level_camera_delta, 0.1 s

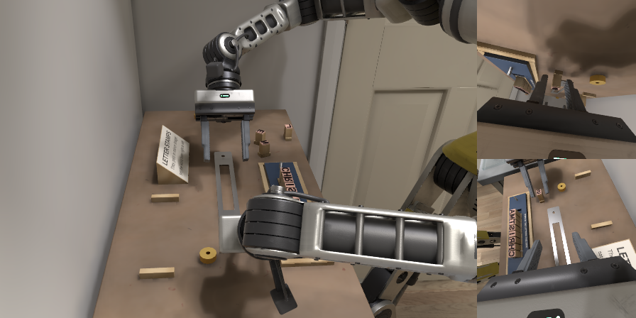R -13 397 677, 6 71 -70, -100 0 -9, 60. L 33 442 499, -6 71 71, -100 0 -8, 34. Base. Camera 468, 1 51 86, 100 -2 0

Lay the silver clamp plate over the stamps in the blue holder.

R500500500 L500495500 B500500500
